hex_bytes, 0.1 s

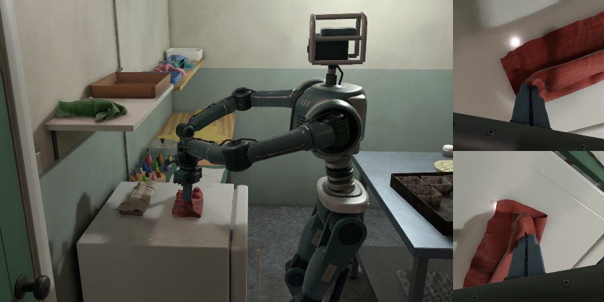R -144 701 1726, 11 99 -1, 76 -8 65, 1. L -148 702 1533, -5 100 1, 58 2 81, 2. Base. Camera 773, 0 32 95, 100 0 0

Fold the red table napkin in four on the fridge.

8267C683381881088DFFF8357E285581E83378DFFF800800800
